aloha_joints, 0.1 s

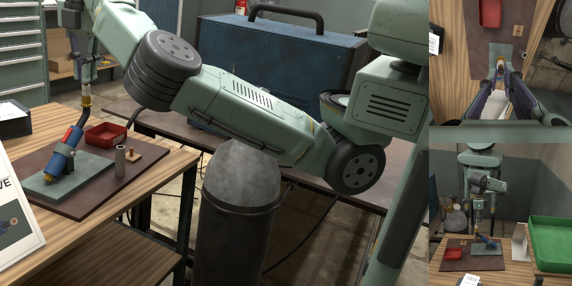R joints -48 110 72 68 76 113 49, 784 105 251, 0 0 -100, -97 -24 0, 14. Torso joints 613. Camera 126 675 502, 43 -80 -42, -84 -52 12
[-0.830, 1.924, 1.256, 1.196, 1.333, 1.974, 0.860, 0.12, 0.613]

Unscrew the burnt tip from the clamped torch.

[-0.823, 1.940, 1.280, 1.175, 1.314, 1.963, 1.382, 0.12, 0.612]
